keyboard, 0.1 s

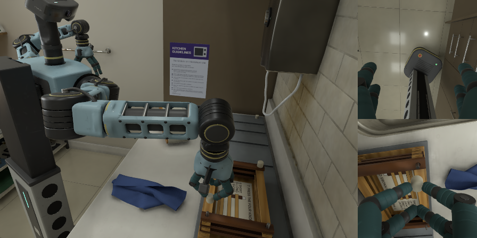R 92 414 449, 8 97 24, -94 0 34, 11, tips 18 -14 129, 19 14 130, -19 4 127, -19 -5 127. L -474 342 1219, 0 100 0, 99 0 -17, 112, tips 19 66 131, 19 -66 131, -19 -66 131, -19 66 131. Base. Camera 563, 1 45 90, 100 -2 0

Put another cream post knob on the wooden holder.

R> a2 r1 s3 x11 L> s1
